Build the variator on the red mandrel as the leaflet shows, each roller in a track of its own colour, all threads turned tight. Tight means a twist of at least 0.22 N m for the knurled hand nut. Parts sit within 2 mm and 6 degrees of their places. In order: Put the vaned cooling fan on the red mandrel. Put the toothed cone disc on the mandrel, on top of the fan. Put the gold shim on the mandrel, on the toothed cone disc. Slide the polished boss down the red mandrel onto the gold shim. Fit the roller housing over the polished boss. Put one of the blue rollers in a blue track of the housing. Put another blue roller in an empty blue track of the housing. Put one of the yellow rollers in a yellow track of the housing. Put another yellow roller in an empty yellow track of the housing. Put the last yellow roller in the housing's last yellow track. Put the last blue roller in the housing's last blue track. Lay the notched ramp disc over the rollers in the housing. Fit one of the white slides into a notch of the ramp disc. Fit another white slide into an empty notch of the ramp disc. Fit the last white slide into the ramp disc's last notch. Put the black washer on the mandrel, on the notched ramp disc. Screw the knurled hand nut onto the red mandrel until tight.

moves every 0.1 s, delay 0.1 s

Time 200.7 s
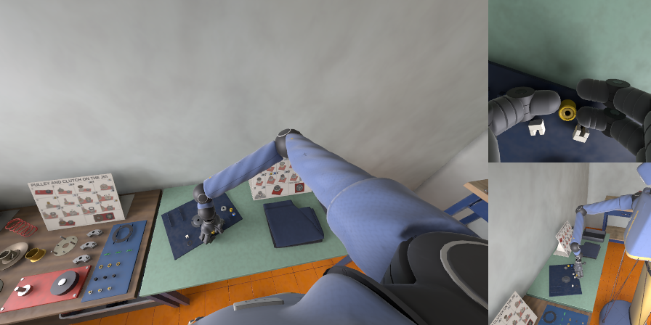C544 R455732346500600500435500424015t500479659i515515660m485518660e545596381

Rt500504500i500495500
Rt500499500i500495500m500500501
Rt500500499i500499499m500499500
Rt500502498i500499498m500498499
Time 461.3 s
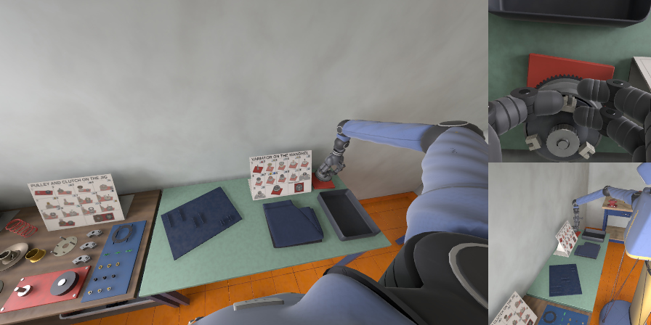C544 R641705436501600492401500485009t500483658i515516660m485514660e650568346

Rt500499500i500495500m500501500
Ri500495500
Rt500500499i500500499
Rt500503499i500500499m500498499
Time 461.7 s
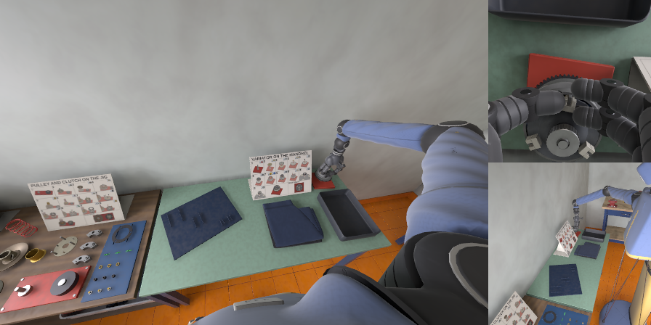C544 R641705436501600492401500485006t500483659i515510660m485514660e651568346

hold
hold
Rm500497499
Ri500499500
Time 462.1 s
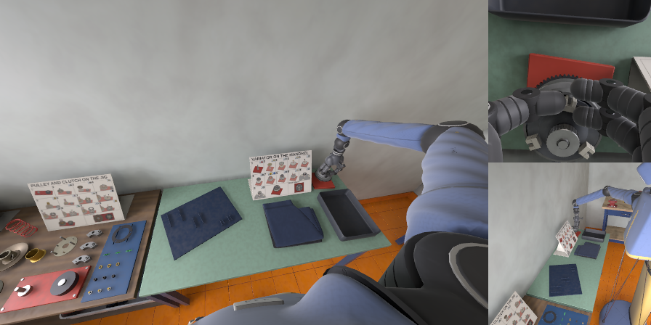C544 R641705436501600492401500485005t500485658i515510659m485514660e651568346

R499498499500499500500t500502499
R500499499500497500500
R500499498500496500500
R500498498500496500500
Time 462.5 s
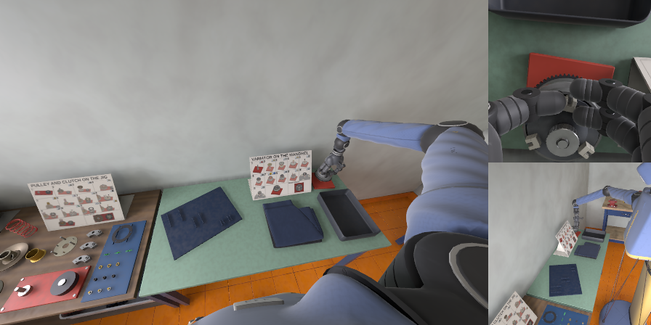C544 R641706436502600491401500483005t500485658i515509659m485514660e650568347

R501498498500497500500
R501498499500497500500
hold
hold
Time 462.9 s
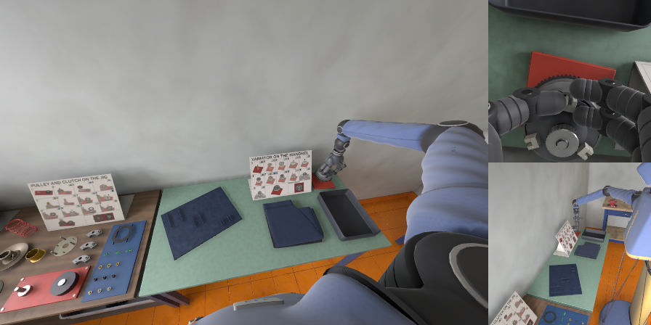C544 R641706436502600491403500478004t500485658i515509659m485514660e650568347

R500498498500499500500
hold
R500498499500499500500
R500498499500499500500
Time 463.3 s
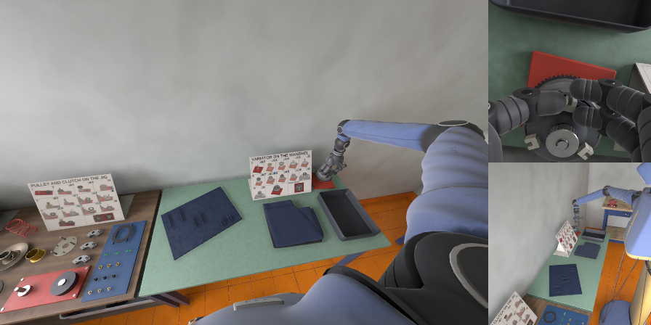C544 R641706436502600491403500476004t500485658i515509659m485514660e650568347

hold
hold
hold
Rt500501499m500498499
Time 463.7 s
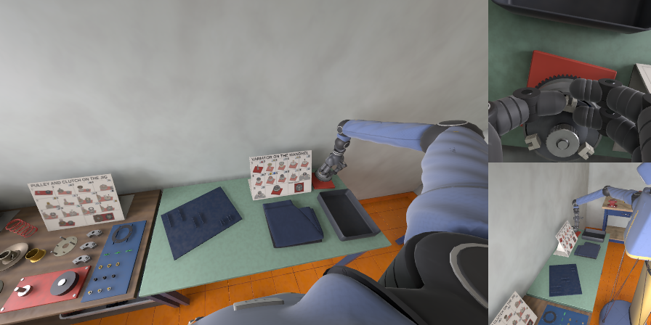C544 R642706436502600491403500475004t500485658i515509659m485514660e650568347

Rt500499500m500499500
Rt500498500i500502500m500502500
Rt500497500i500503500m500503500
Rt500496500i500505500m500505500
Rt500492500i500511500m500508500
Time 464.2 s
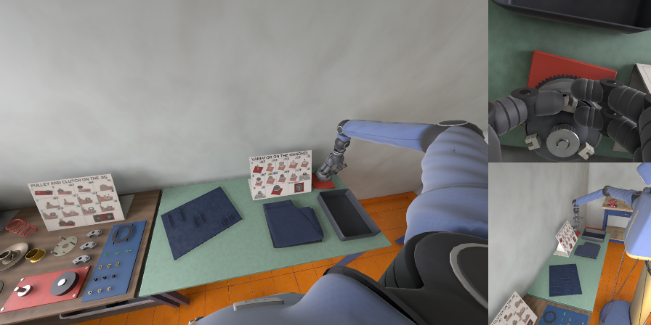C544 R642706436502600491403500475008t500483658i515511659m485516660e650568347

Rt500489501i500516501m500511500
hold
hold
Rt500498500
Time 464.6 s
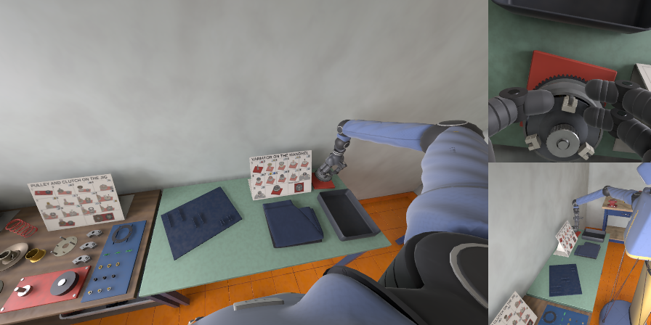C544 R642706436502600491403500475031t500472659i515525660m485526660e650568347

hold
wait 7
R499494498
R499488498
R499483501501498500500
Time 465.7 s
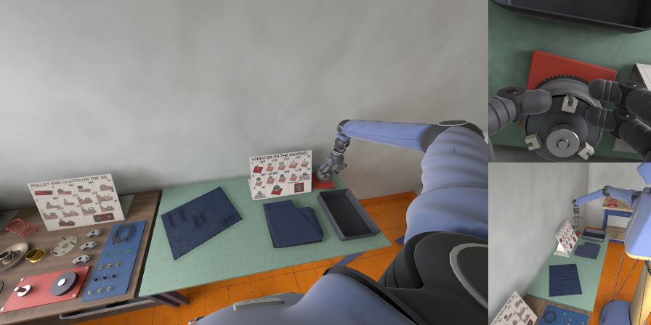C544 R642705436502600491403500475034t500471659i515527660m485528660e650568346

R498481504501496500500
R498484507502494500500
R497490511503492501500
R498495513503491501500
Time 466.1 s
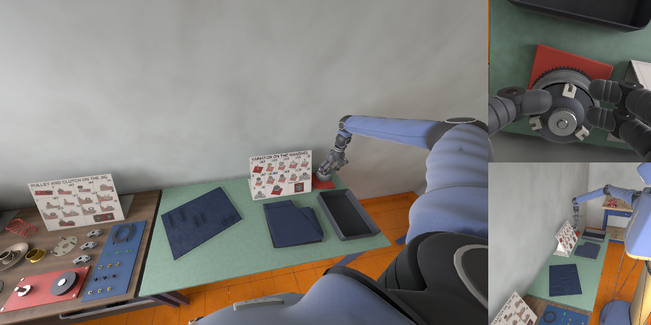C544 R641699439502600493404500470034t500471659i515527660m485528660e652565346

R497496514503490501500
R497496513503491501500
R497497510503492501500
R498497505503495501500
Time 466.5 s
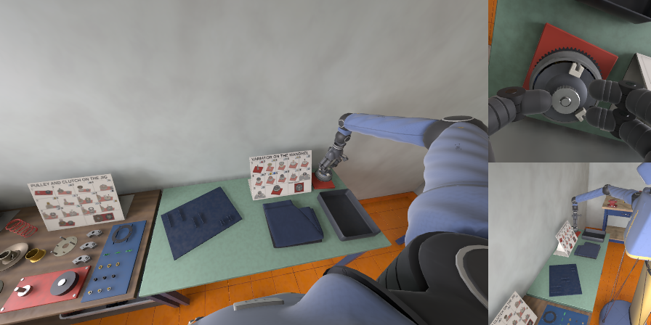C544 R640698445501600498409500458034t500471659i515527660m485528660e650565347

Re496499505
hold
hold
R499498499
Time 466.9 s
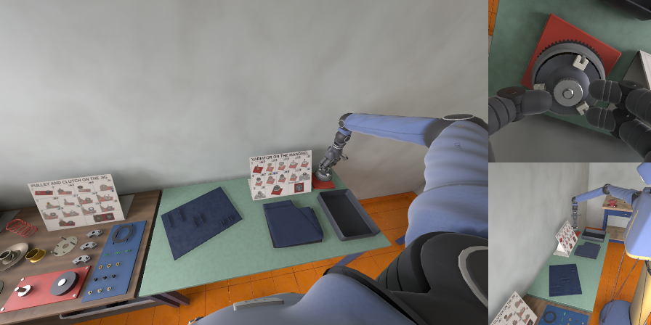C544 R640697447500600500411500454034t500471659i515527660m485528660e650564347

R499502499
R499510499
R499515499
R500514499
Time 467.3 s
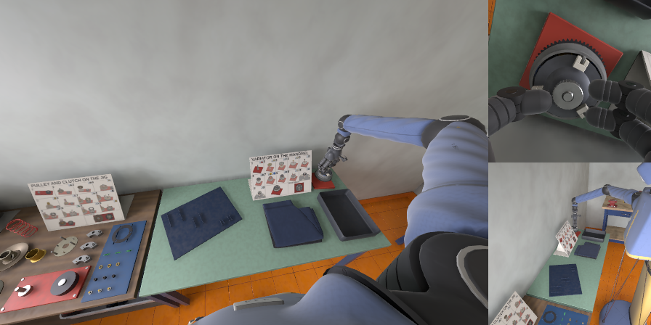C544 R640701447500600500411500454034t500471659i515527660m485528660e650565348

R500510498
hold
hold
hold
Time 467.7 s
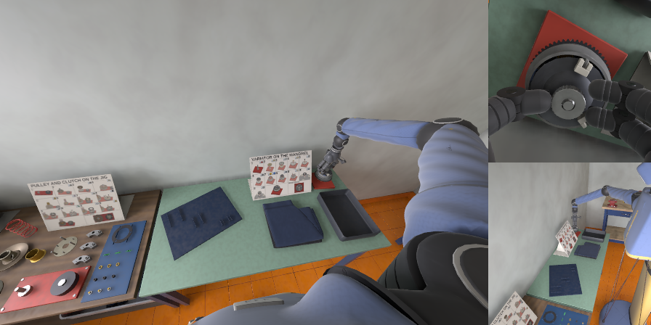C544 R640705447500600500411500454034t500471659i515527660m485527660e648567349

Rt500500499
Rt500502500i500495500m500495500
hold
Rt500501500i500495500m500495500
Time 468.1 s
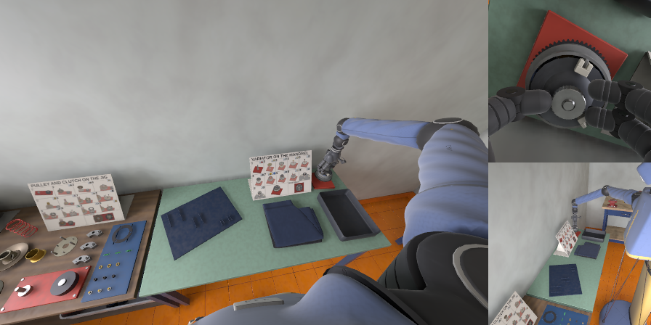C544 R640705447500600500411500454032t500471659i515526660m485526660e648567349

Ri500495500m500495500
Ri500495500m500495500
Ri500495500m500498500
Ri500495500m500501500
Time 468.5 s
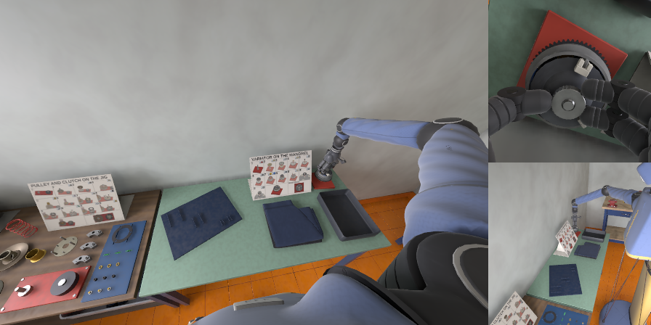C544 R640705447500600500411500454027t500471659i515520660m485521661e648567349

Ri500495500
Rt500505498i500498498m500496498
Rt500512495i500493496m500491496
Rt500513495i500493495m500490496
Rt500513495i500491496m500490496
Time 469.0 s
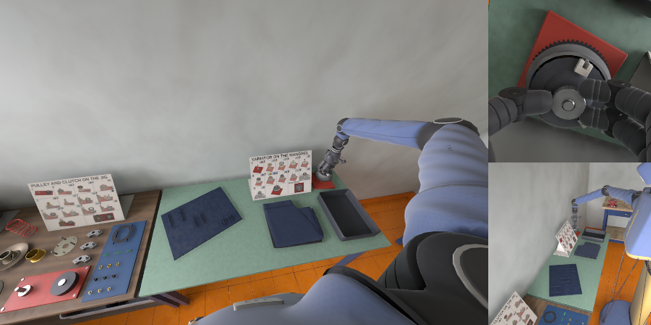C544 R640705447500600500411500454023t500473658i515517660m485521660e648567349

R499497499500502500500t500513494i500490495m500489495
R499498499500506500500
R498498499500514499500
R498498499500524499500t500513494m500488495
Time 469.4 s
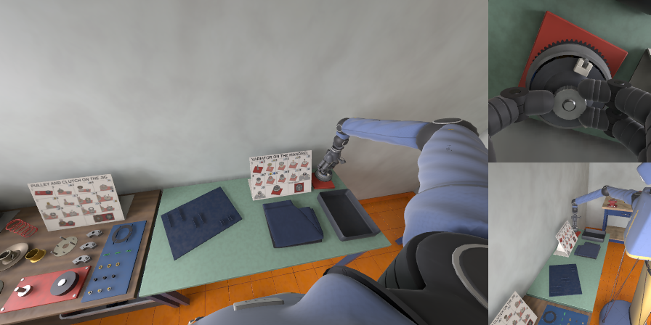C544 R640705447500600500409500459022t500474658i515517660m485521660e648568349

R498498499500533500500t500515493i500488494m500487494
R499498499500540500500t500517491i500487493m500485493
R499498499501541500500
R499498499501541500500
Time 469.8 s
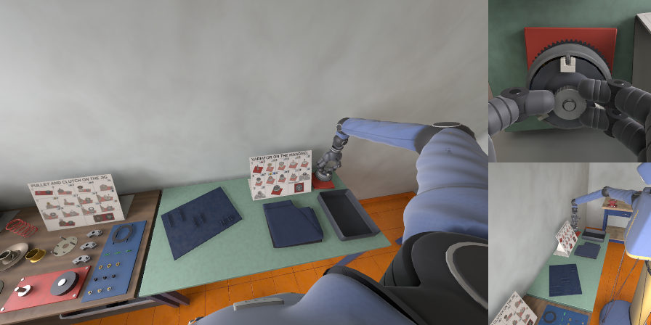C544 R640705447500600500400500507022t500474658i515517659m485520660e648570348

R499498499500538500500e493508505
R499498499500533500500
R499498500500529500500
R500498499500527500500
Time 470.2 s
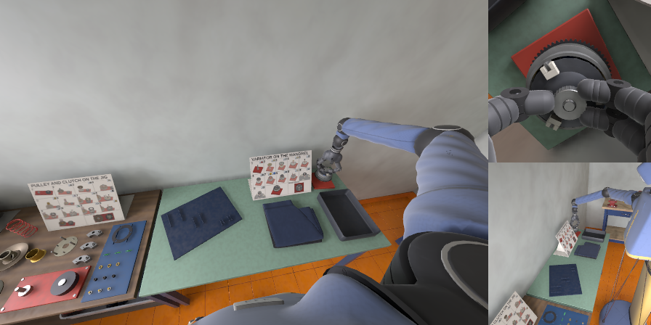C544 R639705447500600500416500554022t500474658i515516659m485521660e649572347

R500498500500525500500
R501497500500522500500
R501497500500516500500
R502497500500509500500i500491495m500484492
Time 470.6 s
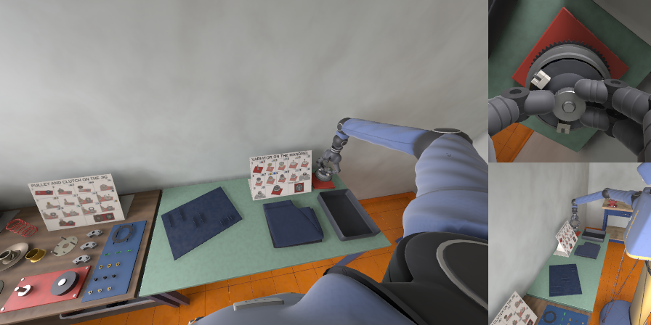C544 R639705447500600500438500578020t500475658i515514658m485521660e649575347

hold
hold
R502497500500507500500
R502497500500514500500
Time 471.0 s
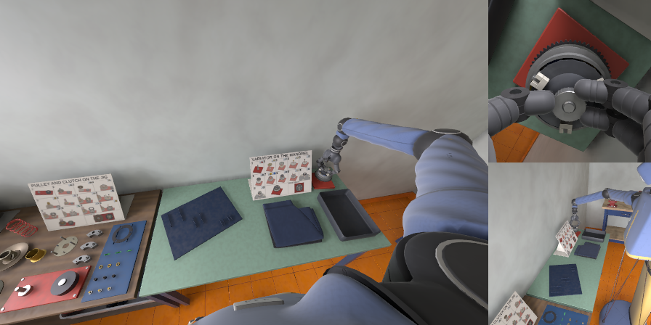C544 R639705447500600500442500581020t500475658i515514658m485521660e649575347

R502497500500518500500
R502497500500517500500
R502497499500512500500
Ri500492496
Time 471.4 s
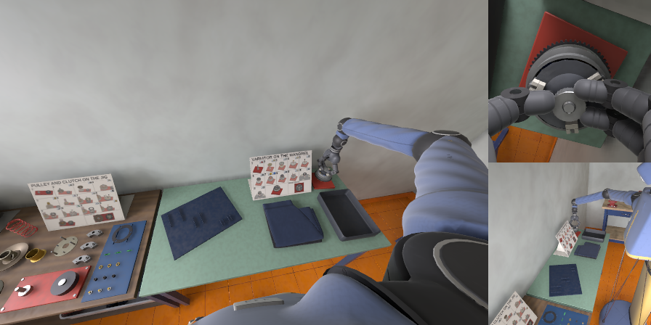C544 R639705447500600500461500592020t500475658i515513658m485521660e649576346

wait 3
Rt500509496i500496498m500491496
Rt500499500i500499500m500499500
Rt500498500i500501500m500501500
Rt500497500i500503500m500502500
R503498499t500497500i500504500m500503500
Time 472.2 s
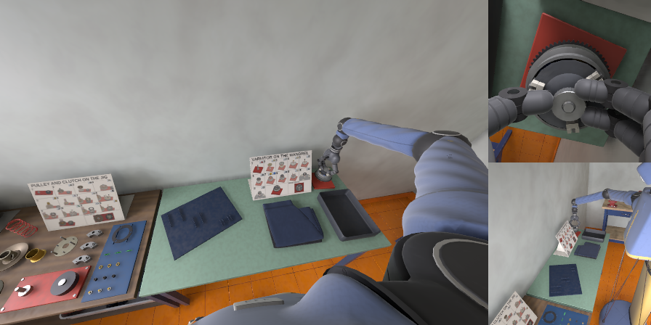C544 R639705447500600500462500593024t500472658i515514659m485523660e649576346

Rt500494500i500513500m500508500
Rt500487505i500522502m500512501
Rt500491503i500523501
Rt500495502i500513502
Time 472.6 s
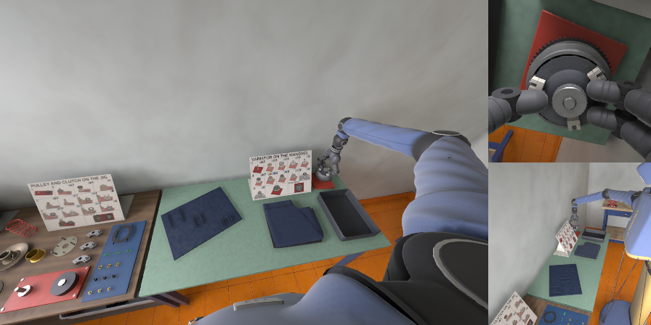C544 R640705448500600500463500593042t500466659i515530660m485531661e649576346

Rt500497501i500503501
R499497497i500497501
R499491497t500498501
R499483498t500499500
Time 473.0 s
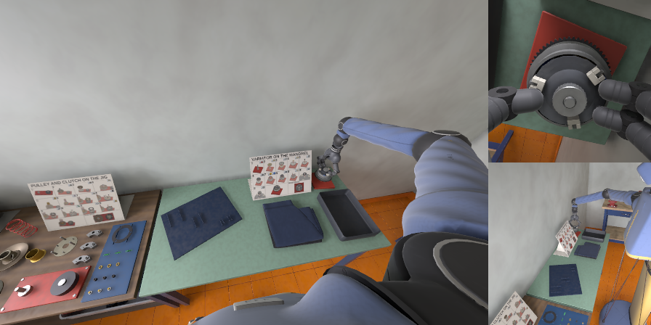C544 R640704447500600500463500593052t500462661i515537661m485535661e649576346

R499474499t500501499
R498465499e501486503
R498458498
R499456498t500501500
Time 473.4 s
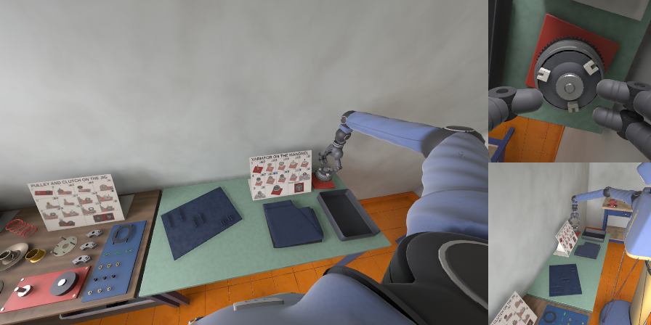C544 R639693447500600500463500593051t500462660i515536661m485535661e652571344

R499458498
R499465499e498485505
R500474500e496483507
R499483500e494487509
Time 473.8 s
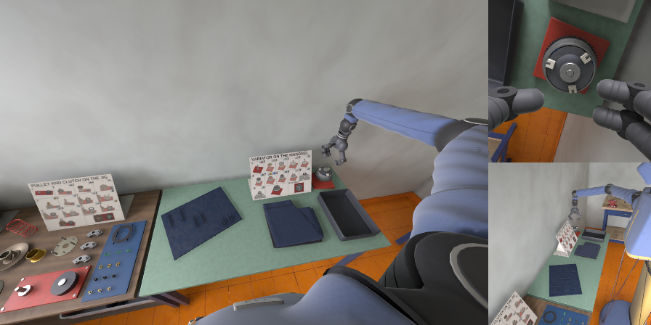C544 R640677447500600501463499593050t500463660i515536661m485535661e655564342

R499492499
R499497498
hold
hold
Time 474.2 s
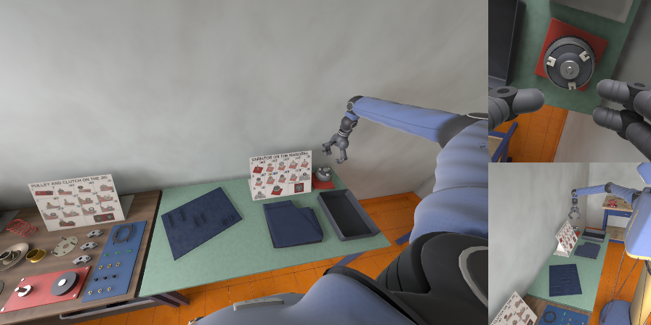C544 R640675448500600500463500593050t500463660i515536661m485535661e655560343

R499497498
hold
hold
hold
hold
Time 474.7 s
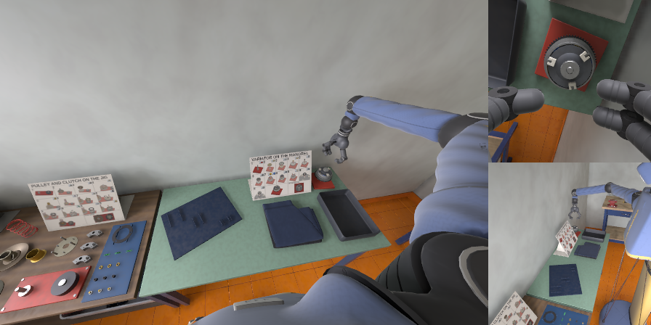C544 R640675447500600500463500593050t500463660i515536661m485535661e655560343

hold
hold
hold
hold
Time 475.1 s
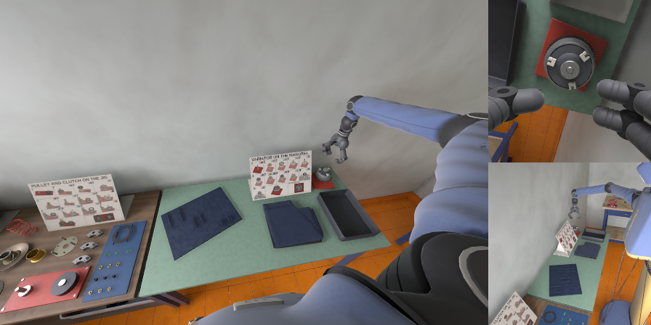C544 R640675447500600500463500593050t500463660i515536661m485535661e655560343

hold
hold
hold
hold
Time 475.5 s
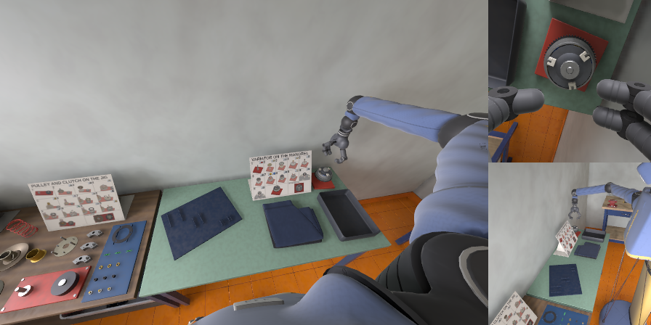C544 R640675447500600500463500593050t500463660i515536661m485535661e655560343

done
